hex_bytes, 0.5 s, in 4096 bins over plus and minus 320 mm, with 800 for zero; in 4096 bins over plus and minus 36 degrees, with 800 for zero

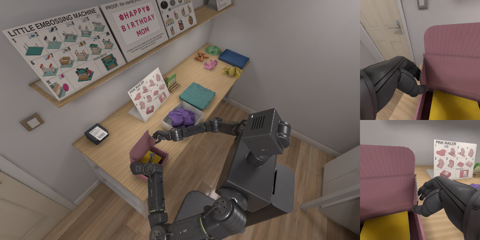R -55 994 617, -48 84 -25, -46 0 89, 23, tips 12 21 104, 18 59 105, 4 54 105, -10 54 102, -23 56 92. L -144 995 440, -9 84 53, 99 0 16, 22, tips 12 -22 104, 15 -59 104, 4 -53 105, -10 -54 102, -24 -54 92. Base. Camera 1169, 9 77 63, 99 -12 0

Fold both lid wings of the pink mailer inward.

7E57E47F2A5F7EA45276E8047D57FF7FA8478038008378007FD83E80080083F8017E48207ED59F7EBBB26E980083A80181C7BB8067FC7BF8007FC7BE8018027B9801800800800
